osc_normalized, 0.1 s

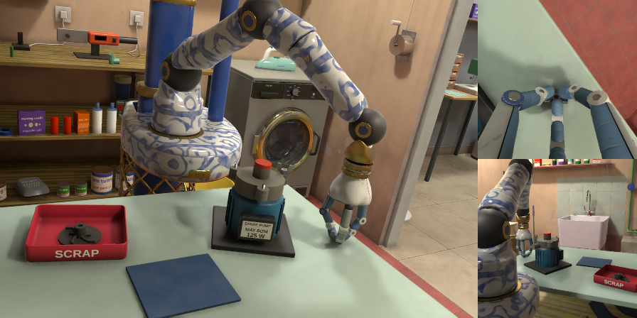R 540 281 15, 1 -1 -100, 87 49 1, 10, tips 0 -14 145, 10 4 144, -12 7 145. Base. Camera 1257 -263 486, -87 34 -35, 31 94 14

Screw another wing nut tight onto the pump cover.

[0.000, 0.000, 0.033, 0.000, 0.000, 0.014, 1.00, 0.000, 0.000, 0.000, 0.000, 0.000, 0.000, 0.000, 0.000, 0.000, 0.000, 0.000, 0.000]
